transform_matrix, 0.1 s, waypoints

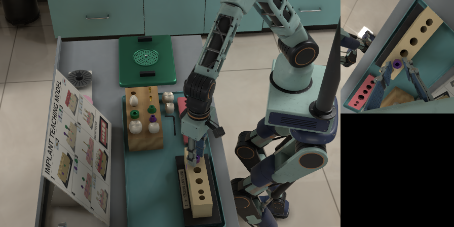R 296 416 113, 0 1 -100, 34 94 1, 34. Camera 155 1427 1318, 15 -69 -71, -98 -21 0
matrix: -0.940 0.340 0.004 0.296 0.340 0.940 0.007 0.416 -0.001 0.008 -1.000 0.113; gripper: 0.034

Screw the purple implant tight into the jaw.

matrix: -0.996 0.088 0.002 0.295 0.088 0.996 0.007 0.415 -0.001 0.007 -1.000 0.112
